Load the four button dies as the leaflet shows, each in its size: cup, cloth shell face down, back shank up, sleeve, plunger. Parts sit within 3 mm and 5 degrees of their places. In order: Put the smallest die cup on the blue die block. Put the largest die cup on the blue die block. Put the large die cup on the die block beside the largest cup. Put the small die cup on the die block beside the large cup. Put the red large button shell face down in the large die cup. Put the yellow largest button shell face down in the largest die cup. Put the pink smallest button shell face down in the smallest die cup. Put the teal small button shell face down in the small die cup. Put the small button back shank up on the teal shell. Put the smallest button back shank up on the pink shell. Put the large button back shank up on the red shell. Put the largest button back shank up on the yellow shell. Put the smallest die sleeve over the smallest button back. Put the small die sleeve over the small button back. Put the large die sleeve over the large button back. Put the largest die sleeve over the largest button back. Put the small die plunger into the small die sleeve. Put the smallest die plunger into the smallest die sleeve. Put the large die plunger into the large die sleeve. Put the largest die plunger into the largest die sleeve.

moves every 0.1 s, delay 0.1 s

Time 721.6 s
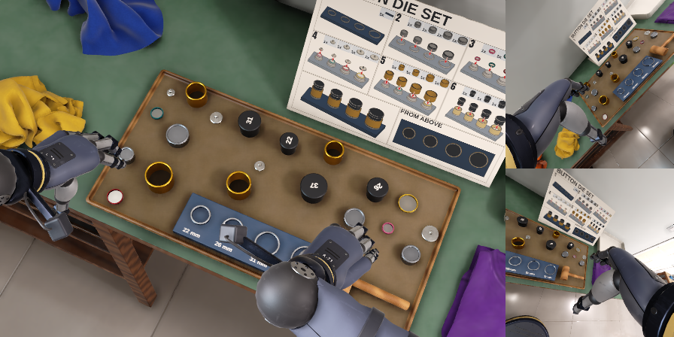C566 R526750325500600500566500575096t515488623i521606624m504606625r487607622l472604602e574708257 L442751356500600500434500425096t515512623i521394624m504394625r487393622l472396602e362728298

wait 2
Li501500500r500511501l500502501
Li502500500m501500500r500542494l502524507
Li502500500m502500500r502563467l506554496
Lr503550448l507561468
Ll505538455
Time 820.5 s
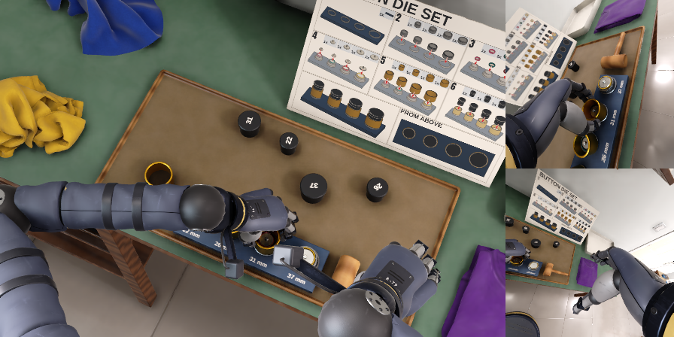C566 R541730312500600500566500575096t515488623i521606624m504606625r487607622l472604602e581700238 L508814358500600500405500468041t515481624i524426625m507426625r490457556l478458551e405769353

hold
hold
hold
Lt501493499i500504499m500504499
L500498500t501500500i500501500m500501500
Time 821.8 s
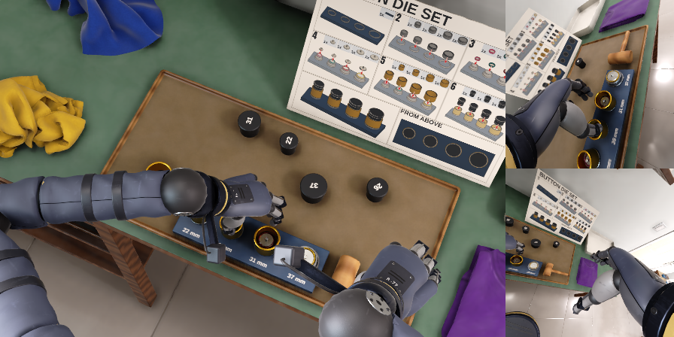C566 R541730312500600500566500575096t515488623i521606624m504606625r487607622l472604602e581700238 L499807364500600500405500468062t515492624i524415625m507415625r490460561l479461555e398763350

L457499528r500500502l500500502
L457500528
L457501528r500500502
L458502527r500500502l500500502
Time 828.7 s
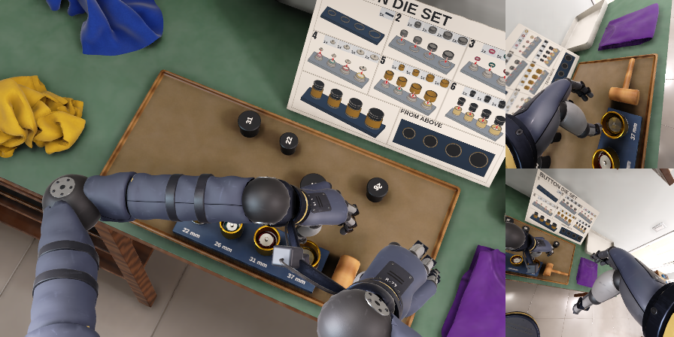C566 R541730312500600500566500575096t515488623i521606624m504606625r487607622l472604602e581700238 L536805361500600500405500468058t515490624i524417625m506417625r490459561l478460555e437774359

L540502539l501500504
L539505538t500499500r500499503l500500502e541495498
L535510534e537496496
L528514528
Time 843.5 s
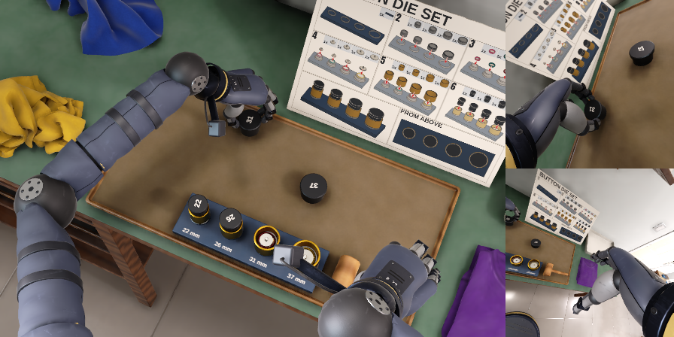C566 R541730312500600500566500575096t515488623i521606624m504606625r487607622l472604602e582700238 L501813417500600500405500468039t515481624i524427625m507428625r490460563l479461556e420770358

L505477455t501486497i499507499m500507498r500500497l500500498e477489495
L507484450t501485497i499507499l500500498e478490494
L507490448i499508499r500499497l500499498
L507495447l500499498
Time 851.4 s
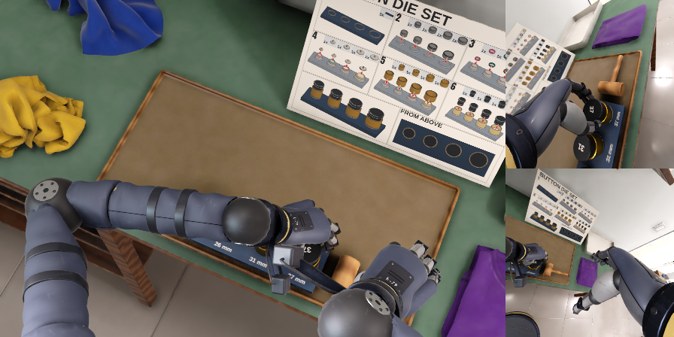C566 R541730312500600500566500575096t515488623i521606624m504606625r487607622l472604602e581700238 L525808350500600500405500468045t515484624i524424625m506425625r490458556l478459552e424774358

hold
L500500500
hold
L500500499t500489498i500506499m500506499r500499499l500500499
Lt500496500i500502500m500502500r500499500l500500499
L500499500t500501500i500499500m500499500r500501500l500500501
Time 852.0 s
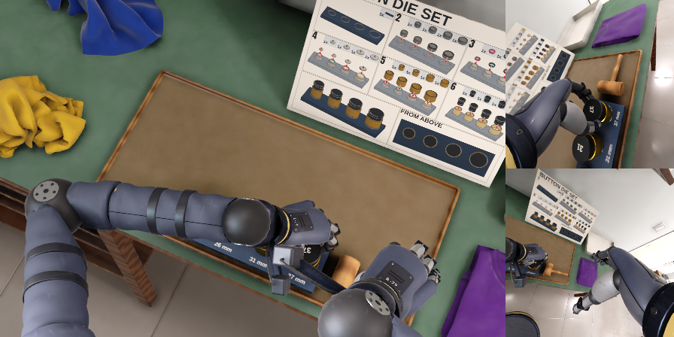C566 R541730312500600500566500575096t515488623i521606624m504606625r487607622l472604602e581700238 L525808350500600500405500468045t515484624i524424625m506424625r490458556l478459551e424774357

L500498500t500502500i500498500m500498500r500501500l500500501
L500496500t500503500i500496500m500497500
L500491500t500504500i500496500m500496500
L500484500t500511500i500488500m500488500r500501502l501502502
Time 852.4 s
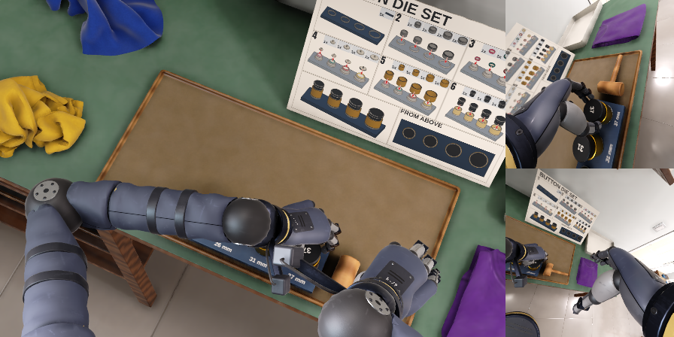C566 R541730312500600500566500575096t515488623i521606624m504606625r487607622l472604602e581700238 L525807350500600500405500468050t515487624i524422625m506422625r490458556l478459552e424774358

L499473499t500517500i500481500m500481500r500501506l501501503
L499462499t501521499i499480500m500476500r500501505l501502504
L495455498l501501505
L491454497i500494499r500500502e501478505
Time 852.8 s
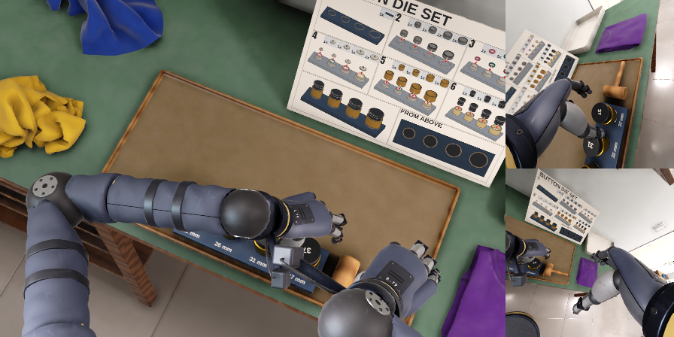C566 R541730312500600500566500575096t515488623i521606624m504606625r487607622l472604602e581700238 L525796350500600500405500468088t515505624i524402626m506402626r490460561l478460555e426770359

L488460496i500497499r500500502e495479504
L486470495t500501500r500500502l500500502
L488481496r500500502
L492489497r500500502
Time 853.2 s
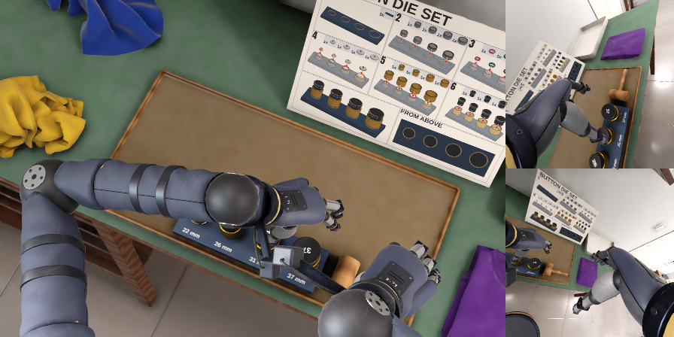C566 R541730312500600500566500575096t515488623i521606624m504606625r487607622l472604602e582700238 L520779348500600500405500468096t516512623i524396625m506394626r490460564l479461559e425762361

Lr500500502
L499499500
hold
L500500500
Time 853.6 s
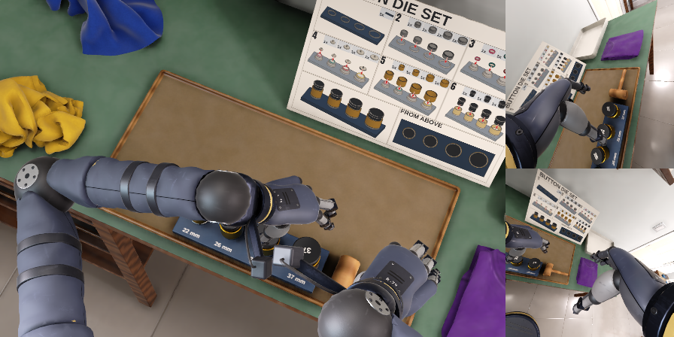C566 R541730312500600500566500575096t515488623i521606624m504606625r487607622l472604602e582700238 L518777348500600500405500468096t515512623i523396625m506394626r490460566l478461560e424760361

hold
hold
hold
hold
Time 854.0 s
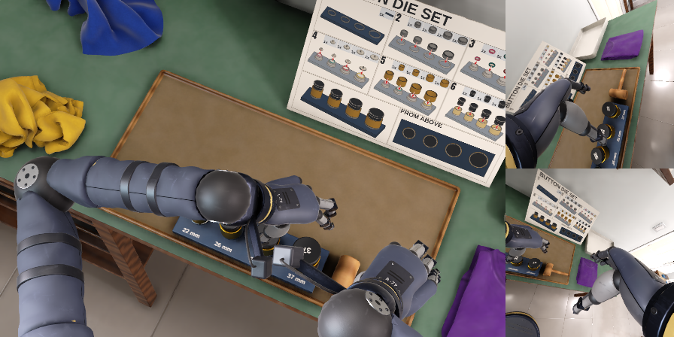C566 R541730312500600500566500575096t515488623i521606624m504606625r487607622l472604602e582700238 L518777348500600500405500468096t515512623i523396625m506394626r490460566l478461560e424760361

hold
hold
hold
hold
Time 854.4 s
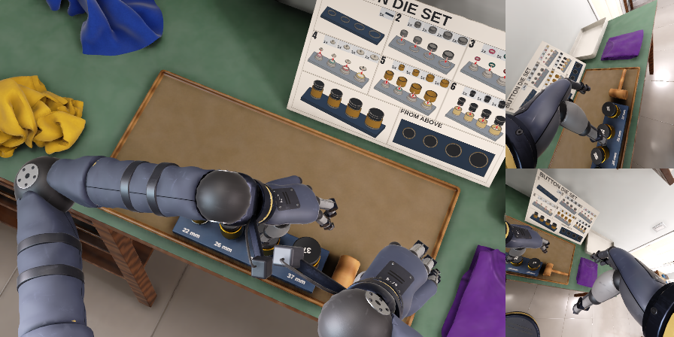C566 R541730312500600500566500575096t515488623i521606624m504606625r487607622l472604602e581700238 L518777348500600500405500468096t515512623i523396625m506394626r490460566l478461560e424760361

done
